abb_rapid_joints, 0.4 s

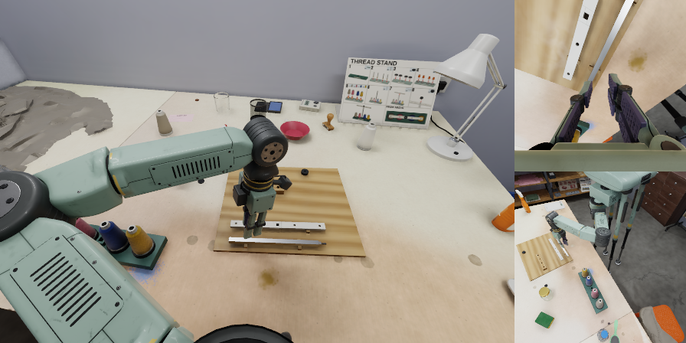R joints -55 101 82 130 76 97 -2, 568 -43 864, -3 13 -99, -97 -26 0, 26. Torso joints 611. Base. Camera 239 -12 1347, 73 -11 -67, -15 -99 0
MoveAbsJ [-54.5,101.2,81.6,130.3,75.9,97.0,-1.5], vmax, fine, tool0;
g_MoveTo 26.4;
Set_torso [611.5];
Set_base [0.0,0.0,0.0];

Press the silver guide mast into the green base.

MoveAbsJ [-38.4,100.4,86.8,129.6,81.3,95.5,7.6], vmax, fine, tool0;
